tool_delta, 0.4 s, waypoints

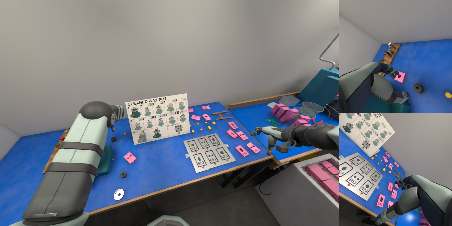R 395 426 274, 1 100 -1, -8 1 100, 81, tips 13 -10 103, 18 89 104, 3 90 105, -11 90 102. L -401 583 472, 0 100 0, 100 0 -9, 48, tips 13 -9 105, 20 -69 105, 5 -70 105, -9 -34 56. Base. Camera 1502, 0 67 74, 100 0 0

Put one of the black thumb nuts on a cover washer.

R500500500 L500497602500500500501t500500500i500500500m500500500r500500500 B500500500
